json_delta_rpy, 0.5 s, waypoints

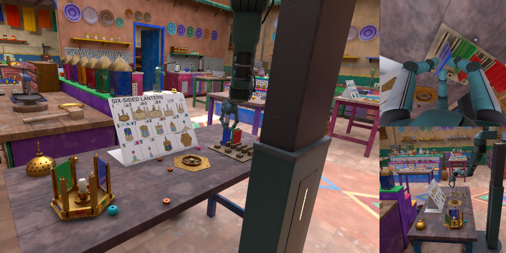R 393 -374 106, 0 0 -100, -100 1 0, 18, tips 0 -18 152, 15 9 152, -15 9 152. Base. Camera -350 598 466, 70 -65 -29, -66 -75 6

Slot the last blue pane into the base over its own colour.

{"arm": {"position": {"x": -0.2, "y": 0.2, "z": 0.3}, "grip": 0.02, "thumb": {"thumb_x": 0.0, "thumb_y": 9.2, "thumb_z": 0.1}, "index": {"index_x": -6.7, "index_y": -3.6, "index_z": 0.2}, "middle": {"middle_x": 6.3, "middle_y": -3.3, "middle_z": 0.1}}}
